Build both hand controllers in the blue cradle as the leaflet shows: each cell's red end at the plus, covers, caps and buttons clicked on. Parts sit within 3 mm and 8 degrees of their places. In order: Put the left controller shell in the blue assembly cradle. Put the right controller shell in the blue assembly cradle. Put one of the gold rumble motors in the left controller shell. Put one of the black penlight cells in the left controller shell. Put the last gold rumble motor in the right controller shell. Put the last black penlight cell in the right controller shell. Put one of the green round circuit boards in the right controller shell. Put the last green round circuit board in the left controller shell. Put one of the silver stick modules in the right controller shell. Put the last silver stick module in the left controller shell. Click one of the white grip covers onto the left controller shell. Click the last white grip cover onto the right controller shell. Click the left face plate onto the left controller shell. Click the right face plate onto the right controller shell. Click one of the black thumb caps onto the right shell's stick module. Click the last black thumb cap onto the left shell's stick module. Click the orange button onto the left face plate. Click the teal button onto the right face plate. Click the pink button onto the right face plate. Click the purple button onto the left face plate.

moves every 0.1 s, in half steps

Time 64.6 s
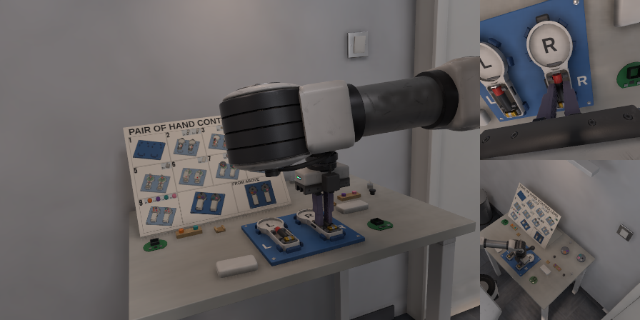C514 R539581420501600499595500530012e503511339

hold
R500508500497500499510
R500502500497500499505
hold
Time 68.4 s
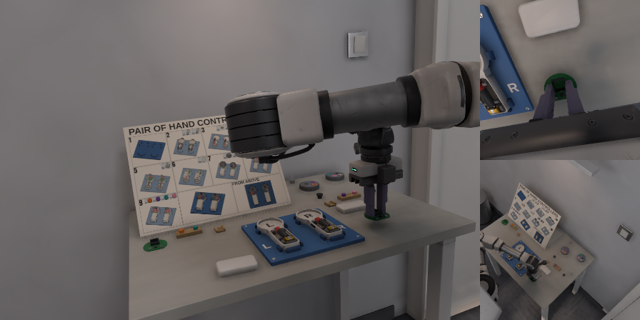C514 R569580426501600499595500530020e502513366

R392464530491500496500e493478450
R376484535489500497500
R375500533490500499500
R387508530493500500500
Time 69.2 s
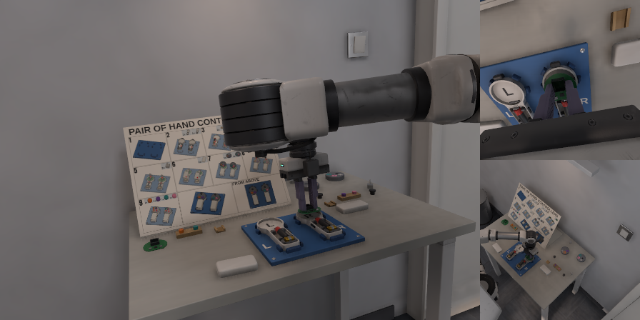C514 R534578436504599489595500531020e502509357

hold
hold
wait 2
R499508503498500501500
R500518504
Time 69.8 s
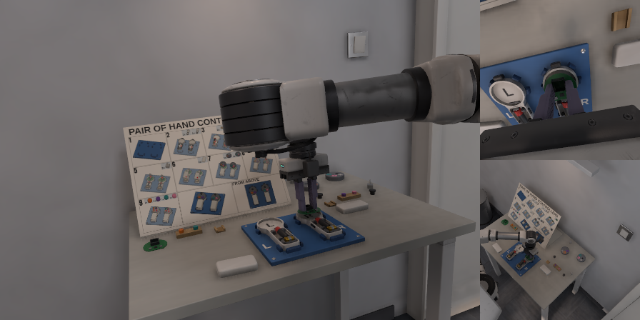C514 R534579436503599489595500531020e502510358

R500518504501500502500
R499512503505500501500
R500506500508500502500
R500504500511500503500
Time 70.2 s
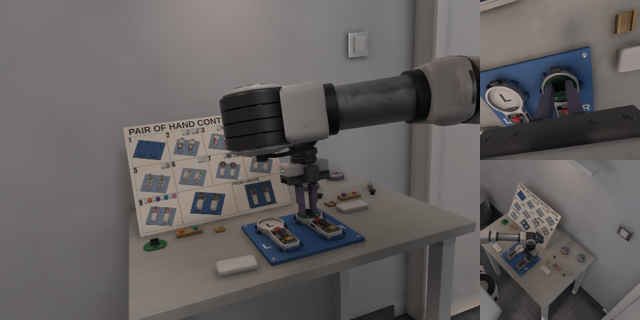C514 R534582437502600492595500531020e502511357

R500504500511500503500
R499504498508500502500
hold
R502502499501500502500
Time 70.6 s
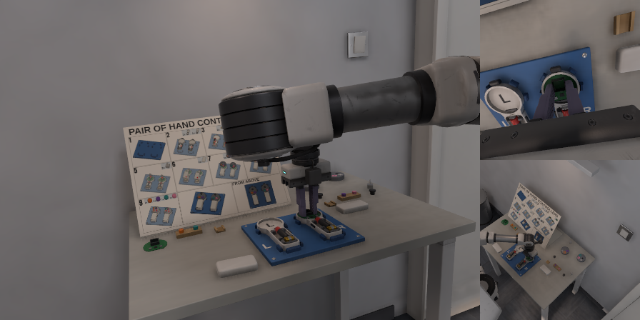C514 R534582437501600498595500531020e502512354

hold
hold
R500502500500500500510
R500502500500500500505
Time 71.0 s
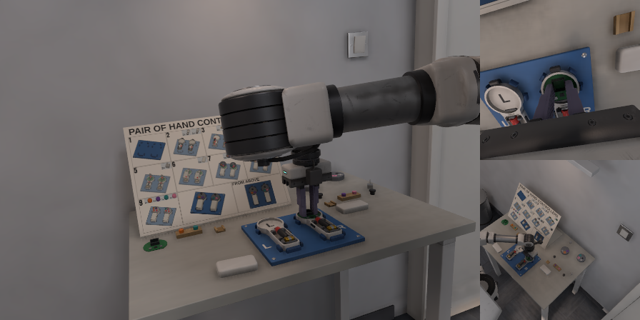C514 R534582437500600498595500531020e502512354

hold
hold
hold
hold
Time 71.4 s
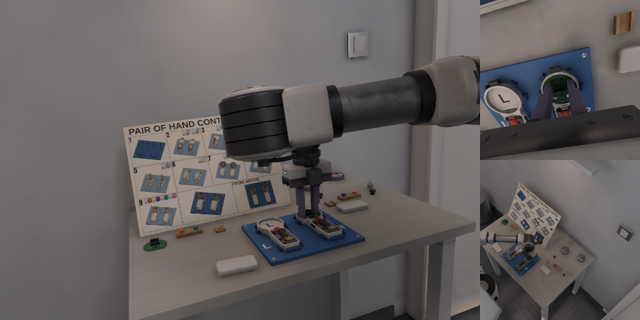C514 R534583437500600498595500531025e502512354

hold
hold
R497482499
R490462499
R463456497
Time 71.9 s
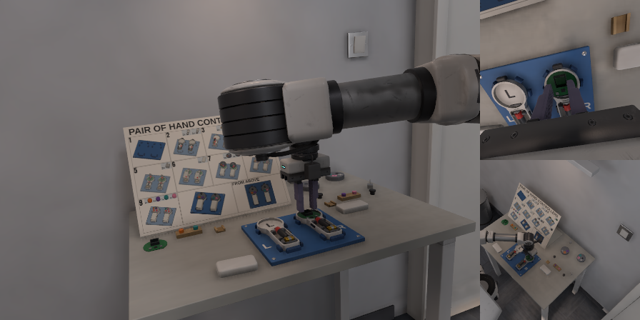C514 R532578436500600498595500531025e501510353

R430462493500500500508
R395474488
R372484486
R361494486e503502466
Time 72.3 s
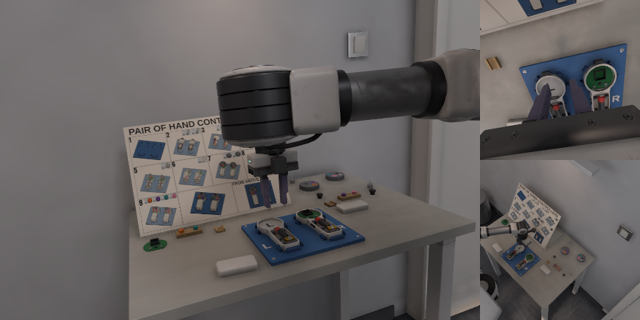C514 R510573434500600498595500531033e502506346

R358498485
R358500485502502499500
R358500485
R358500485
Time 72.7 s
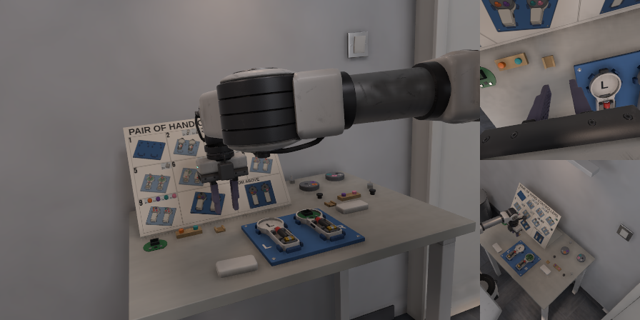C514 R481573431501600499595499530033e502506343

R358502485
R358506485
R363512486501500502500
R376528488
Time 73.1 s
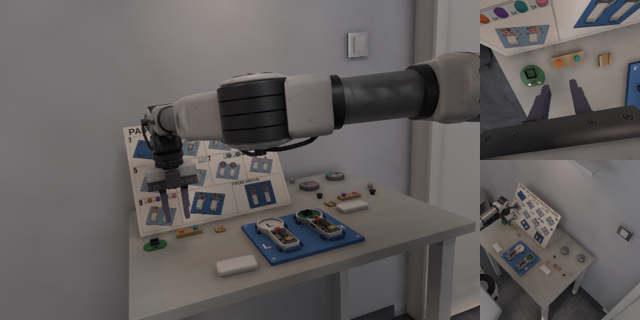C514 R452574427501600500595499530033e501507351

R396542490
R434548495
R469542500
R491526501
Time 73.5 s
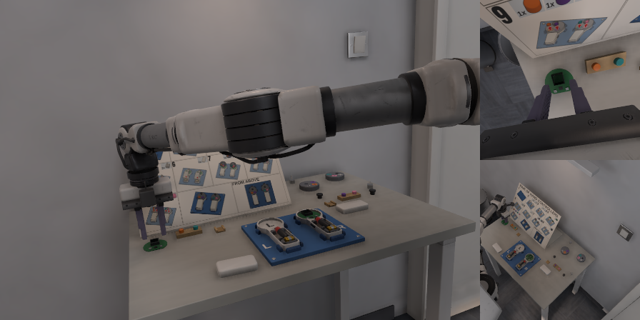C514 R440583426501600500595499530033e502512362

hold
R499502503
hold
hold
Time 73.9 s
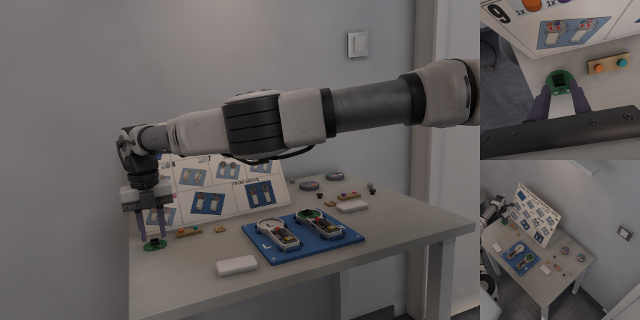C514 R440584426500600500595500530033e502513362

R500514500
R500528500500500500467
R501524502
hold
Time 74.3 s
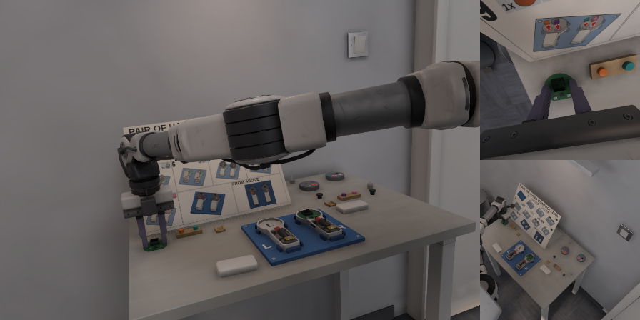C514 R440588427500600499595500530027e502515363

R500500500
hold
hold
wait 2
R503480501
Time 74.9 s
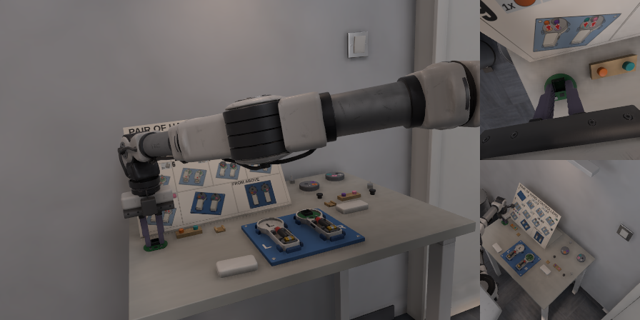C514 R440588426500600500595500530020e502515363

R513456502
R545438501
R583440502496500498500
R613456502493500497500e499478436
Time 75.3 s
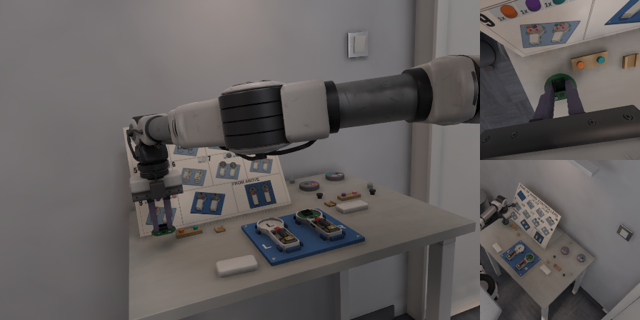C514 R448577427500600499595500530020e501509355

R631474505493500497500e502486441
R640488504493500497500
R644498502492500495500
R642502503492500495500
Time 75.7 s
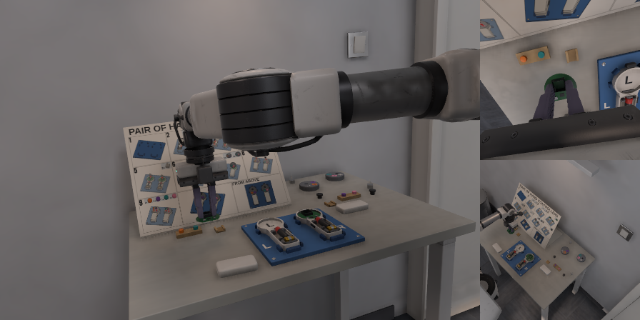C514 R476574428501600494595500530020e502506345

R640506504493500497500
R631510505495500496500
R617516504495500496500
R583522502
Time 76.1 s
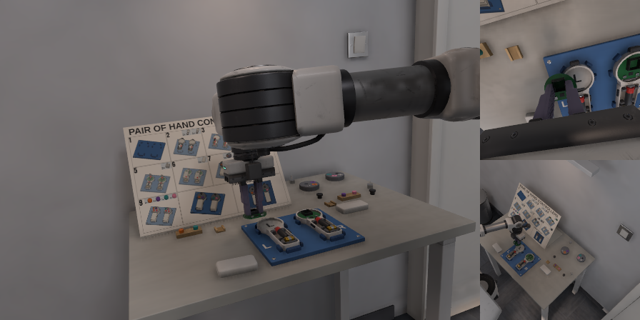C514 R503575428503599490595500530020e502506344

R548524502
R519516500
R505506501
hold
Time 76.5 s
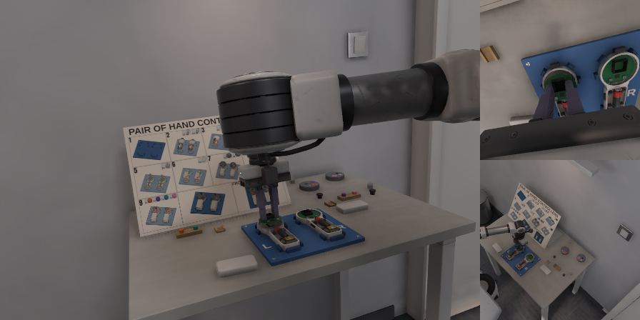C514 R509579429504599490595499530020e502508345

hold
R499510503497498499500
R498518504
R499518503501500502500
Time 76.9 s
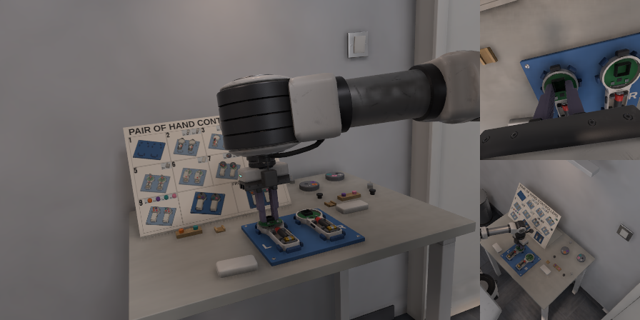C514 R509581429504599489595499531020e502508346

R499512503507500503500e501516490
R500506500509500504500
R500504500511500503500
R500504500510500501500
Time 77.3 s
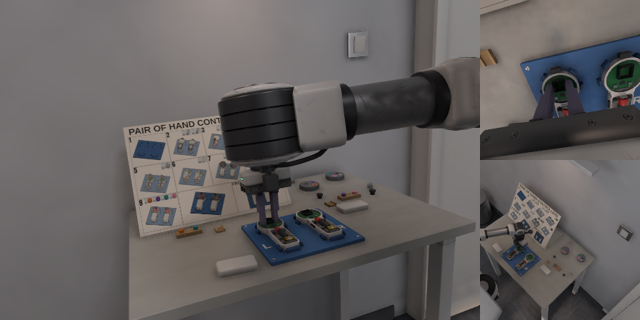C514 R509582429502600495595500531020e502511343

R502504499508500502500
R502502499505500501500
hold
hold
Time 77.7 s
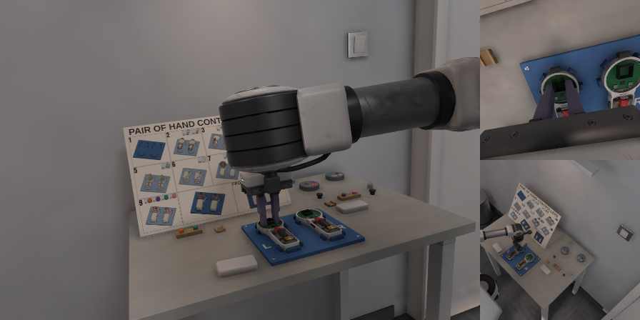C514 R509582429501600499595499531020e502512340

hold
R500502500500500500510
R500502500500500500505
hold
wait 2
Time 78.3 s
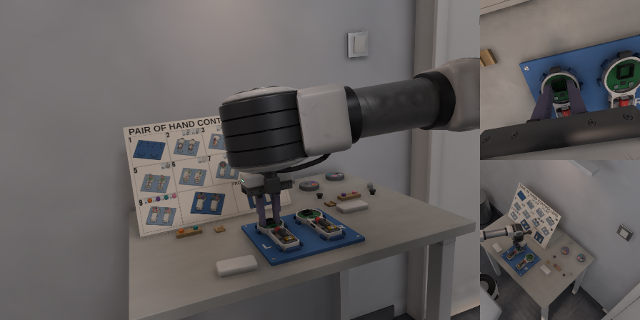C514 R509583429501600499595499531025e502512340

hold
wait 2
R500482500
R505464504
R525458518500504500500
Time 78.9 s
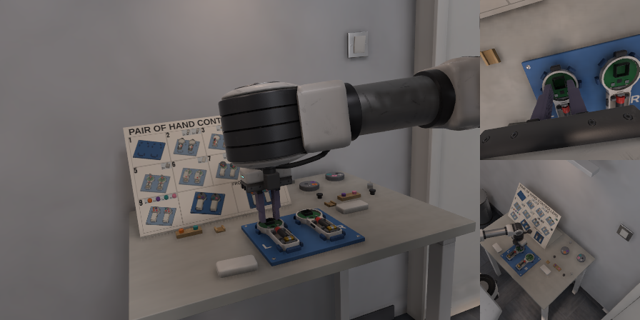C514 R509579429501600499595499531025e502510340

R549466536500506500491
R578476556500510500500
R597484568500512500500
R608492575500512500500
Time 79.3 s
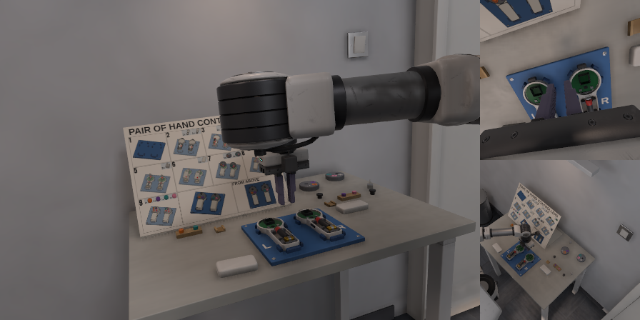C514 R524574440501600499597499525016e501507353

R609496577500512500500
R609500577500514500500e515508610
R609500577502514499500e524510614
R609500577502512499500
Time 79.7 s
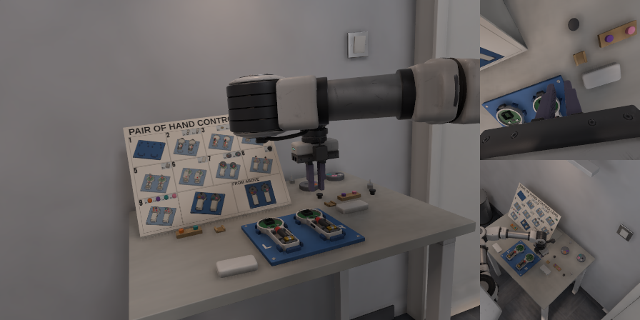C514 R546573455501600498599500515016e504508376

R609500577502512499500
R609500577500512500500
R611502576500514500500
R611502576503514501500
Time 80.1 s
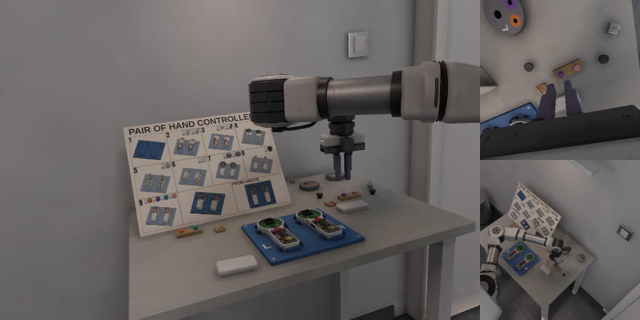C514 R569573471500600498600500506016e514508400

R607506573503512501500e572516597
R597512568502512499500e572520585
R582520558502510499500
R553528538502506499500
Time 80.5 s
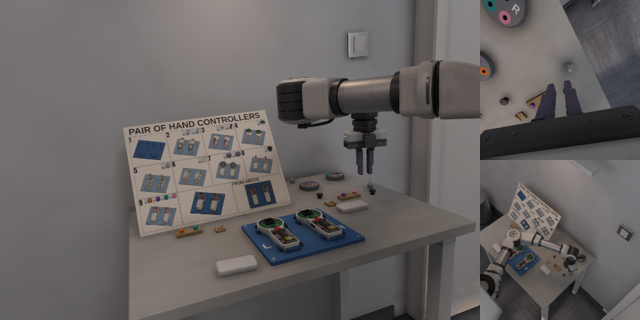C514 R589576485500600499600500498016e529511418

R528524520
R509516507500502500500
R501506502
hold
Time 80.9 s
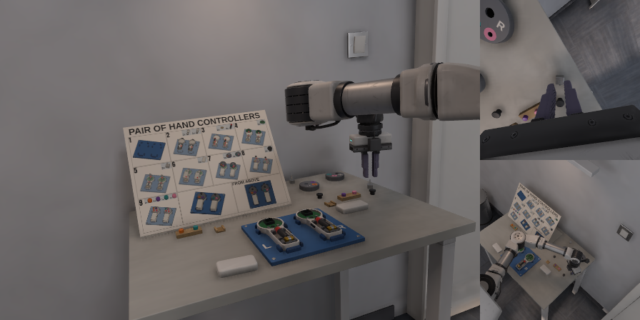C514 R592579488500600499600500496016e532513421

hold
R500512500
R500524500502500499500
R500528500
R500522500
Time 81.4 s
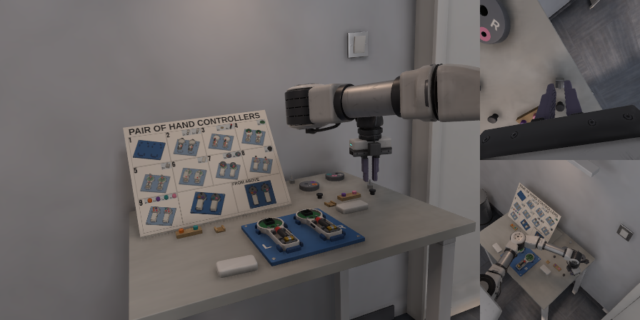C514 R592583488501600500600499496016e532514421

R500514500
hold
hold
R500500500500500500484
hold
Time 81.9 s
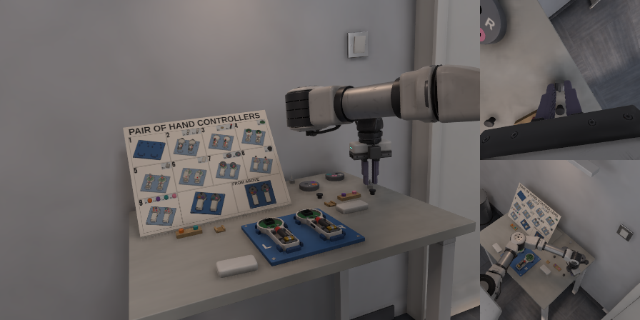C514 R592585488501600500600499496016e532515421

hold
hold
hold
hold
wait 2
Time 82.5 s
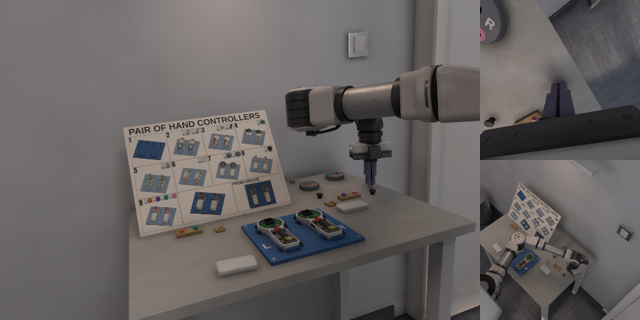C514 R592585488501600500600499496002e532515421

R496480498500498500500
R490458492
R471440475500492500500
R447438455500484500500
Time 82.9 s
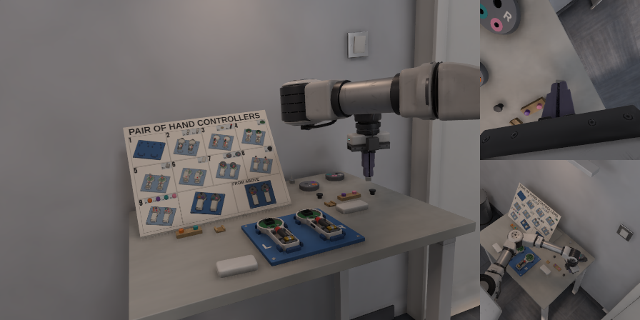C514 R588576485501600500600499500002e529512419

R421450435500476500500
R404468422500472500500
R397486415498470501500
R396496413497470499500
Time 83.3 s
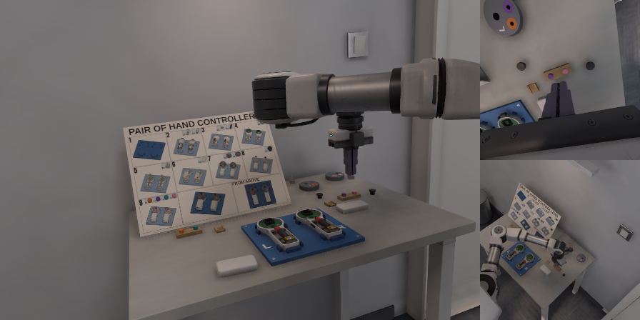C514 R569570468500600500598500520002e514507400

R396502413497470499500e441502382
R396502413500470500500e446506376
R396504413498470501500
R397506415498470501500
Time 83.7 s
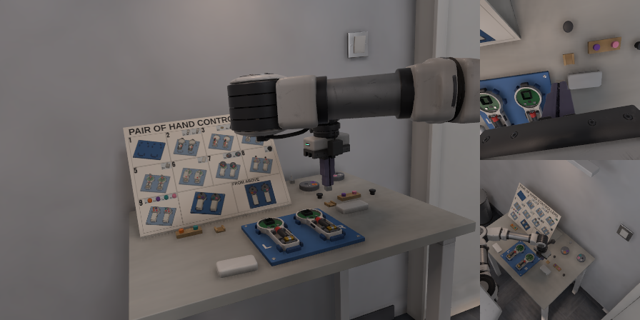C514 R548570450501600500591499541002e504507375

R407512423498474501500
R423516434500478500500
R448522456500484500500
R471524475
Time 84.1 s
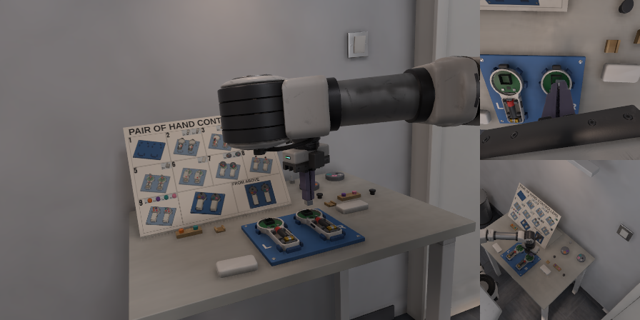C514 R534574439501600500585499553002e501508355

R488518491498496501500
R496506498
hold
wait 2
R499510503
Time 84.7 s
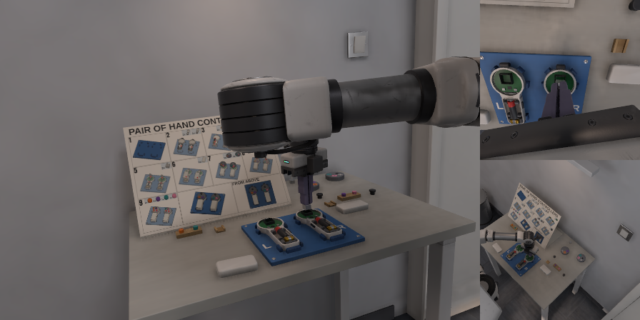C514 R533575438500600500584500554002e501509353

R499520503
R500522500
R500514500
R500506500
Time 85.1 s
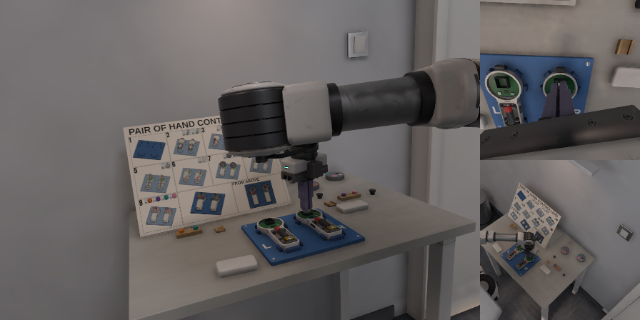C514 R533579438500600500584500554002e501510354

hold
R500502500
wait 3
R500500500500500500510
R500500500500500500507
